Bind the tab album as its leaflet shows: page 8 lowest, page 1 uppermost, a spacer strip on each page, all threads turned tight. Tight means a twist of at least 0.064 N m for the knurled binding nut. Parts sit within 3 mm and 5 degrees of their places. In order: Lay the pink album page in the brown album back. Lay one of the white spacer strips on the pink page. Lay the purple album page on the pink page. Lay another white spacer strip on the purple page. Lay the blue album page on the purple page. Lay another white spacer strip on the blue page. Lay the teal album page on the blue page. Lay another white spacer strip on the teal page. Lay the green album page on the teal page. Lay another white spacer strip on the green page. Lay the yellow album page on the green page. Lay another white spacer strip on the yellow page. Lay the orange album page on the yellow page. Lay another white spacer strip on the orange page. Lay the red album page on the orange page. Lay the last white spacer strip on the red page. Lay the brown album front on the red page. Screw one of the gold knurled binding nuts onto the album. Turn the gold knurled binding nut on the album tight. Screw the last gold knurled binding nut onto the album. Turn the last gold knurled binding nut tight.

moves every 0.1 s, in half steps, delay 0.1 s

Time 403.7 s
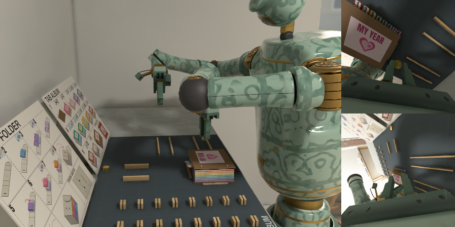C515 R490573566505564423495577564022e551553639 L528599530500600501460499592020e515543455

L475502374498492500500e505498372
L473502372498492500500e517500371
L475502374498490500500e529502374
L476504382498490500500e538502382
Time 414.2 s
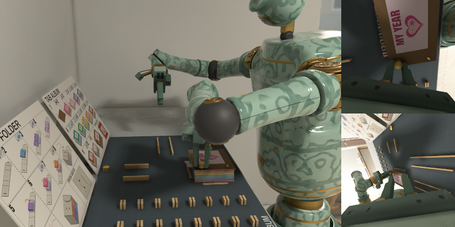C515 R491573566505564424495577564022e552553639 L523605490500600500584500446020e524550417

L502500500500620500500
L502500500500622502500e508536503
L502500500502620502500
L502500500502620502500
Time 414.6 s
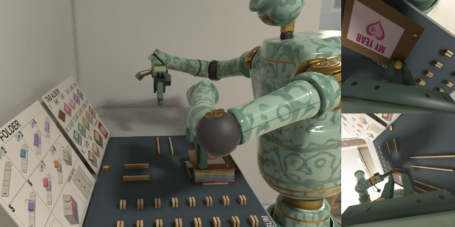C515 R491573567505564423495577564022e552553639 L523605490500600500501500400020e525557418

L502500500500622502500e510536505
L500500498500620500500
L500500498500620500500
L500500498500618502500e514538507
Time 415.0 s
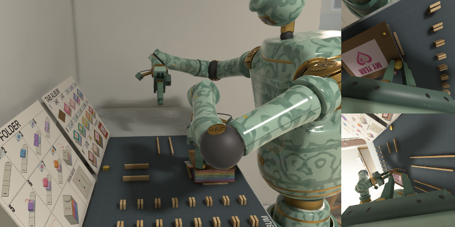C515 R491573567505564424495577564022e552553639 L523605490500600500424500436020e527564419

L500500500500620502500
L500500500500620502500
L500500500502614500500e515536509
L500500500502572500500
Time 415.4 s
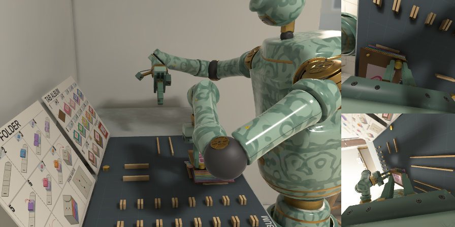C515 R491573567505564424495577564022e552553639 L523605490500600500400500506020e530571421

L500500500500528500500
hold
hold
L500500500500450500510
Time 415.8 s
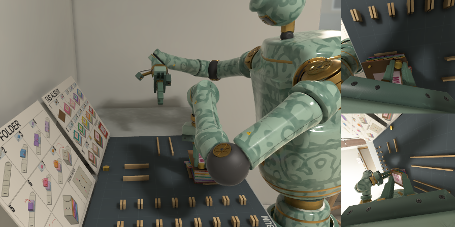C515 R491573566505564424495577564022e552553639 L523605490500600500404501528020e530572421

L500500500500402500509e489472491
L500498500500380500500
L502498500500378500500e487466491
L502498500500380498500
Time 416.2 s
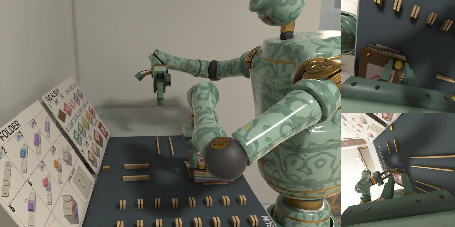C515 R491573566505564423495577564022e551553639 L523605490500600500408500462029e528566419

L502500500500380498500
L502498500500378498500e490466493
L502498500500378500500
L502498500498380498500
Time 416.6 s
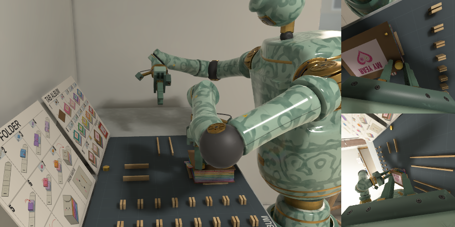C515 R491573566505564424495577564022e551553639 L523605490500600500481500402029e525558418

L500500500500380498500e492468497
L500500500500380498500
L502500498500380498500e494472498
L502498500498380500500
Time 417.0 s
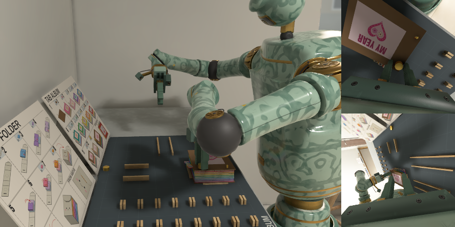C515 R491573566505564424495577564022e551553639 L523606490500600500555500416029e524551417

L502498500498380500500
L500498500500380498500e496472500
L502498500500380498500
L502500500500378498500
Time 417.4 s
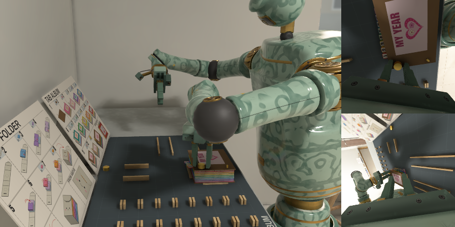C515 R491573567505564424495577564022e552553639 L523606490500600500599500489029e522545418

L500498502500380500500e496472504
L500498500500380500500
L502498500500380498500
L502500500500380498500
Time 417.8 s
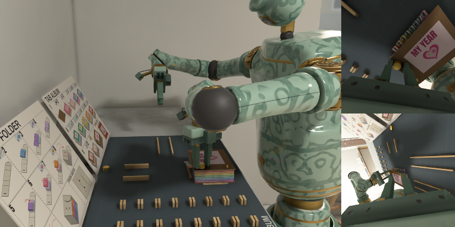C515 R491573566505564424495577564022e552553639 L523605490500600500563500577029e521538419

L502500500500380498500e498474506
L502498500500380498500
L502498500500388498500
L502498500500428500500
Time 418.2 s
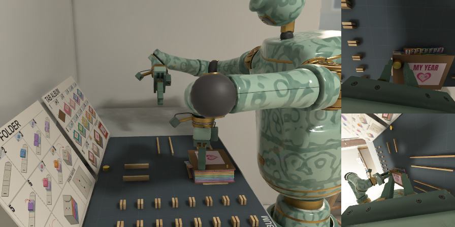C515 R491573566505564424495577564022e552553639 L523605490500600500492500600029e521531420

L500500500500474500500
hold
hold
L502498500500550500487e500518496
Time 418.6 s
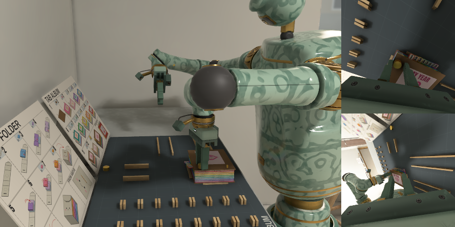C515 R491573566505564424495577564022e552553639 L523606490500600500471500596029e521531420

L502498500500598502500
L500500500500618502500
L500500500500620502500
L500500500502620500500e505534492
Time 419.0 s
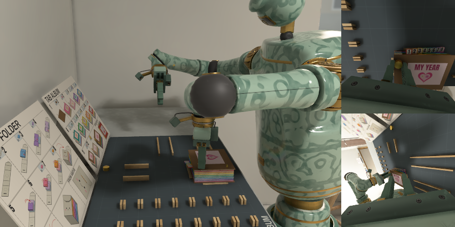C515 R491573566505564424495577564022e551553639 L523605490500600500537500593020e521536419

L500500502502622500500
L502500502500622502500
L502500502500622502500e504532498
L502500502502620500500
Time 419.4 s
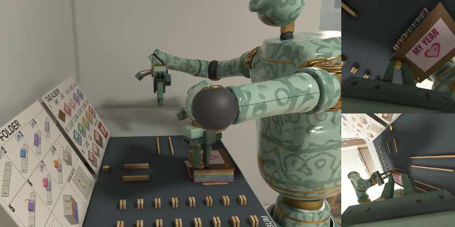C515 R491573566505564424495577564022e551553639 L523606490500600500595501530020e522543418

L502500502502620500500
L502500502502620500500e506536498
L502498502500620502500
L502498502502620502500
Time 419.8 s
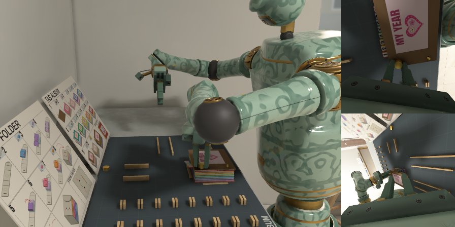C515 R491573566505564424495577564022e551553639 L523606490500600500585500447020e523549417

L502498502502622502500e510536501
L502500500502620500500
L502500500500620502500
L500500500500620502500e508536505
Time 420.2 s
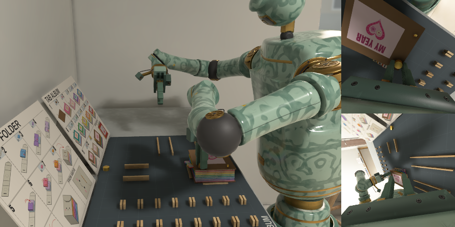C515 R491573567505564424495577564022e552553639 L523606490500600500513500401020e525556418

L500500500500620502500
L500500498500620500500
L500500498500622500500e514536505
L500500498500622502500
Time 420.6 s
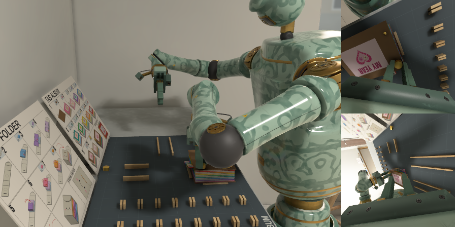C515 R491573567505564424495577564022e552553639 L523606490500600500424500435020e527564419

L500500500502620502500
L500500500502620502500e513538509
L500500498500612502500
L500500498500572500500
